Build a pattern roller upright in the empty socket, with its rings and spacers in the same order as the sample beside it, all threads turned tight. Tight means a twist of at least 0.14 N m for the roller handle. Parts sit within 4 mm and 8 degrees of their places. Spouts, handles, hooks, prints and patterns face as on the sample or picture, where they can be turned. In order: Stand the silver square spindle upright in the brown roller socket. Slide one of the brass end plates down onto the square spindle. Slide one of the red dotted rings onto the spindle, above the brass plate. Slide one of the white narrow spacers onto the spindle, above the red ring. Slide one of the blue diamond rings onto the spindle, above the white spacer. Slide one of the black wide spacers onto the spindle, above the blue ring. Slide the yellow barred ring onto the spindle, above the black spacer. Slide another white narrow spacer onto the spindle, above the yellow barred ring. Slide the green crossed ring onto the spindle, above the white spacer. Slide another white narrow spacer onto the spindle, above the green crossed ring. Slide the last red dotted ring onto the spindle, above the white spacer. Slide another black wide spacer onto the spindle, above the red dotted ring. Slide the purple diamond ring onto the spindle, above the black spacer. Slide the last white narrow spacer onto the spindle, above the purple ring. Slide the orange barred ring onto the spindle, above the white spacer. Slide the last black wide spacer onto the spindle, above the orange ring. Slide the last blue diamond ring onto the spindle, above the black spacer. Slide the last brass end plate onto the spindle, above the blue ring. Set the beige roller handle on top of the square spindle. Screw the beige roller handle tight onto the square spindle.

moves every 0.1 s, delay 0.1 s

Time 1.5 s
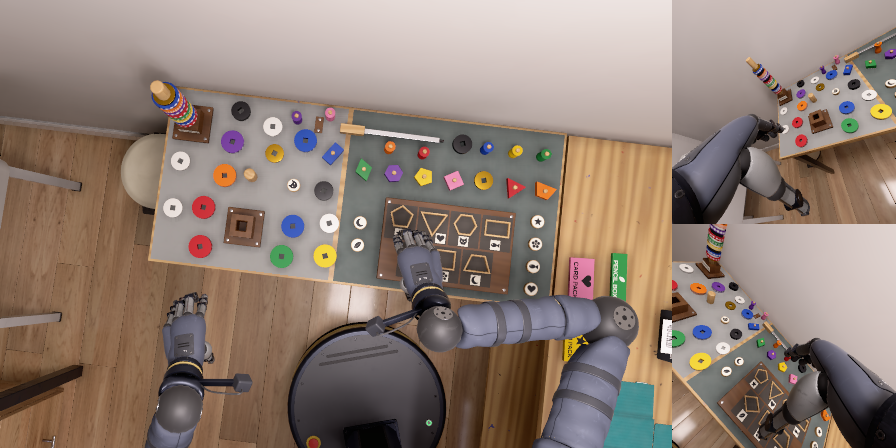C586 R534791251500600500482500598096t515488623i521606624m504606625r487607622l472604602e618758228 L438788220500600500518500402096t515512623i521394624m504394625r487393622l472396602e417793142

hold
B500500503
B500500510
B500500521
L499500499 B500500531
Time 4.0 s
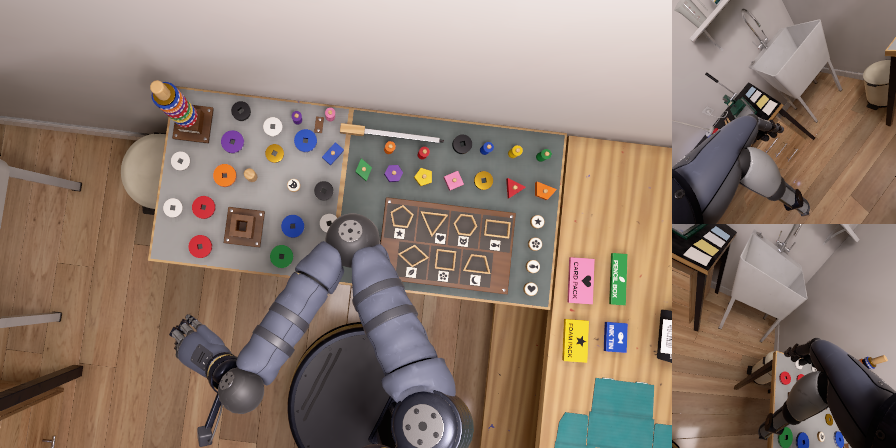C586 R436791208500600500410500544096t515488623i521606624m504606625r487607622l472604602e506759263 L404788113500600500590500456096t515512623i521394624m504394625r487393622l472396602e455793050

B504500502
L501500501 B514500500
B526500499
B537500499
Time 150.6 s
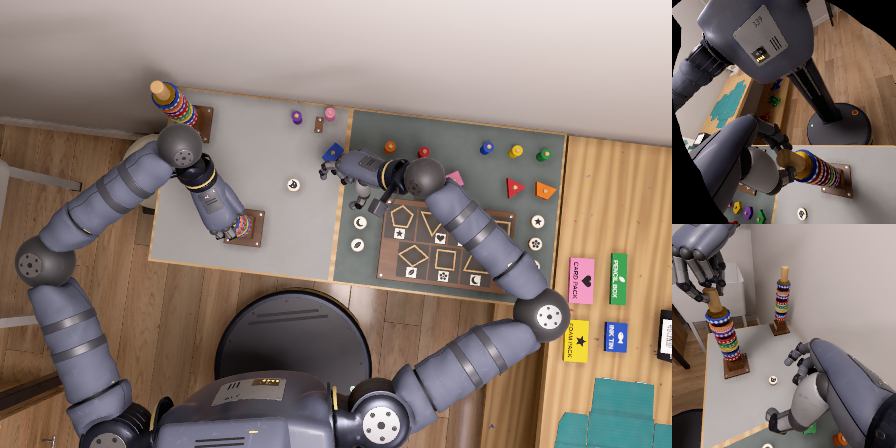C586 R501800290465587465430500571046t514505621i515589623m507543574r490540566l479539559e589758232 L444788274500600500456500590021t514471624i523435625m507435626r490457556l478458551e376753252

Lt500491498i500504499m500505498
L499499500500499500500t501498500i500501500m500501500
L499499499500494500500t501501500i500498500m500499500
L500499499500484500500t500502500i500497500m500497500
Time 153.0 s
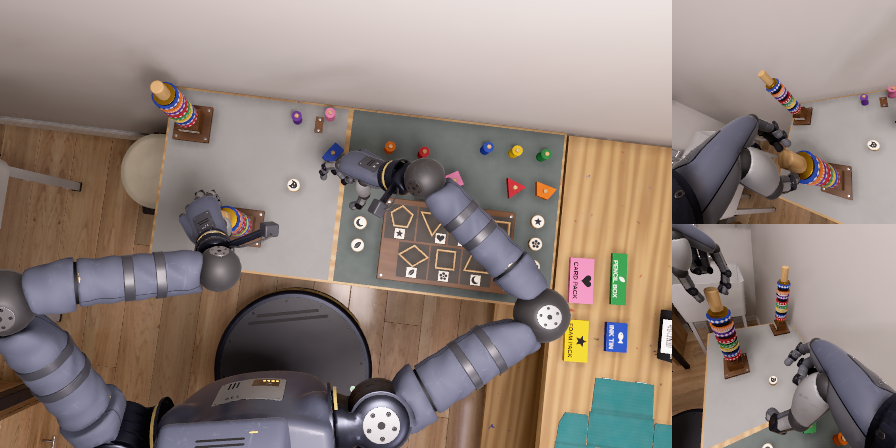C586 R501800290465587465430500571046t514505621i515589623m507543574r490540566l479539559e589758232 L444787274501600500565500424039t515480624i524427625m507426626r490460566l478461560e387712238

L499500499499481500500
hold
L500500500500499500500
hold
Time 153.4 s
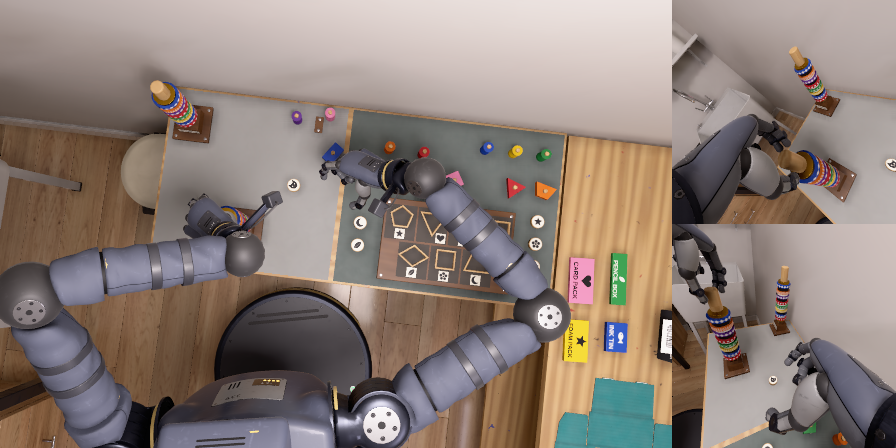C586 R501800290465587465430500571046t514505621i515589623m507543574r490540566l479539559e589758232 L443787274500600500581500441039t515480624i524427625m507426626r490460566l478461560e391712240

Lt500497500i500502500m500504499
L500501500500501500500t500489500i500510500m500512499
L500501500500502500500t500488500i500511500m500513500
L500501499500503500500t500489500i500511500m500510500
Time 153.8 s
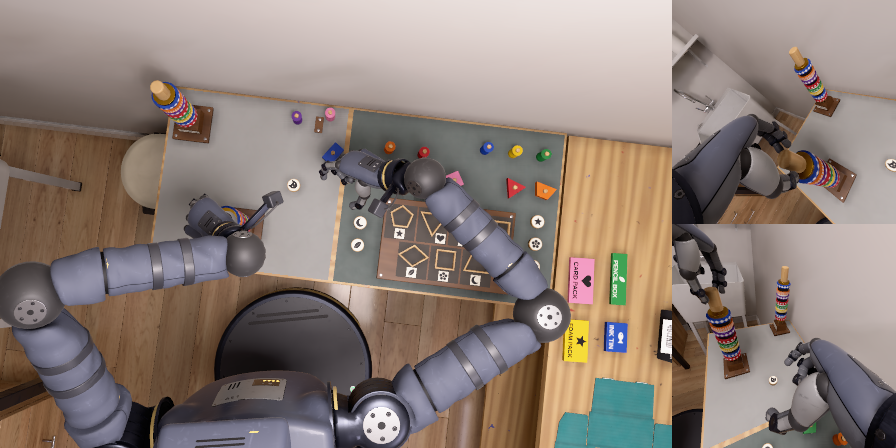C586 R501800290465587465430500571046t514505621i515589623m507543574r490540566l479539559e589758232 L444788274500600500580500440023t515473625i524435625m507435626r490460566l478461560e391712240

L500500499500503500500t501496499i499499500m499500499r500500499l501500499
L500500500500503500500t502486495i499502498m499503496r500500497l501500497
L500501501500503500500t502478492i498507497m499508495
L500500500500510500500t501484494i499507497m500508496r500500497l501500497
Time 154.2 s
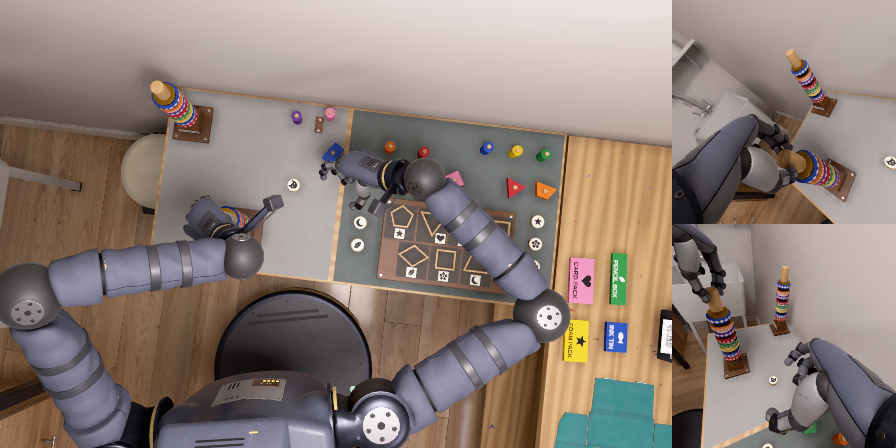C586 R501800290465587465430500571046t514505621i515589623m507543574r490540566l479539559e589758232 L444788274500600500578500437021t515470624i524434625m506434625r490460564l479461558e390712239

L500499500500520500500t500486496i499509498m500509497r500500497l501500497
L499500500500532500500r500500497e473502492
L499500499500542500500r500500497l500500498
L499500499500547500500t500484495r500500497l500500498
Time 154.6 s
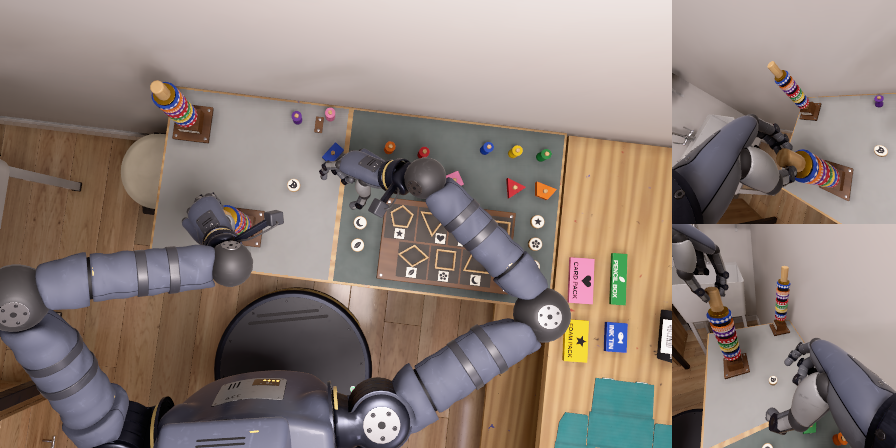C586 R501800290465587465430500571046t514505621i515589623m507543574r490540566l479539559e589759232 L444788274500600500549500413021t515471624i524435625m506435625r490460561l479461555e379714236

L499500500500548500500t501481494i498509497m500509497l500500498e452518487
L500500500500548500500t501478493i498510497m500511497r500499498l500499498
L500500500499548500500t501477492i498511497m500511496e459524486
L500500500499546499500l500499499
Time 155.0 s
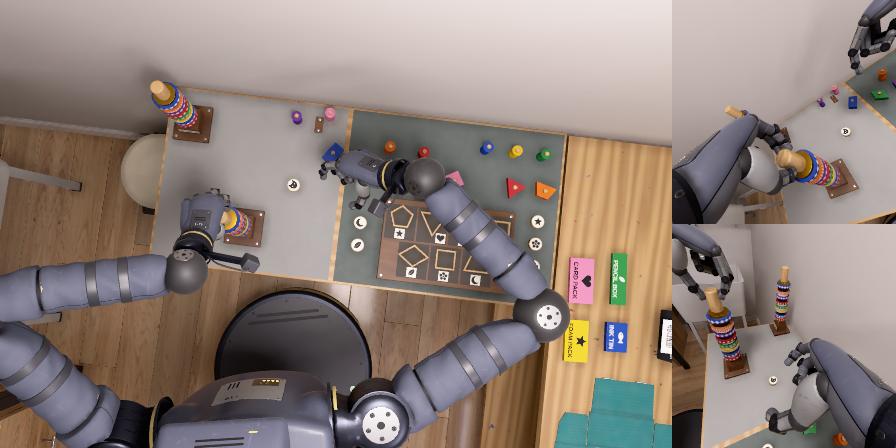C586 R501800290465587465430500571046t514505621i515589623m507543574r490540566l479539559e589758232 L444788274499600500478500402020t515471624i523435625m506436625r491460558l479460552e359723230

L500500500500542499500r499499499l500499499
L499500500500540499500
L500500500500539500500t499484495i499508498m499508497r499499499l500499499
L500500500500539500500t499485495i499507498r500498499
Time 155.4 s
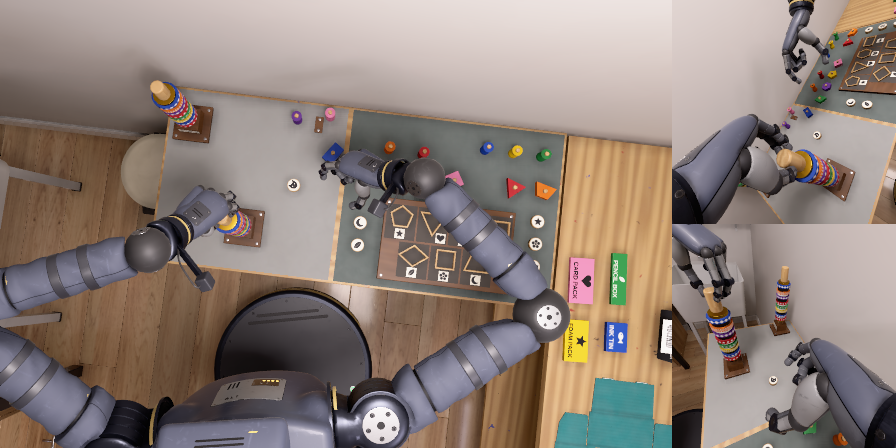C586 R501800290465587465430500571046t514505621i515589623m507543574r490540566l479539559e589758232 L444788274500600500424500434020t515471624i523435625m506436625r490459557l478459551e351734229

L500500500500541500500
L500500501500544500500
L500500500500546500500
L500500500500548500500
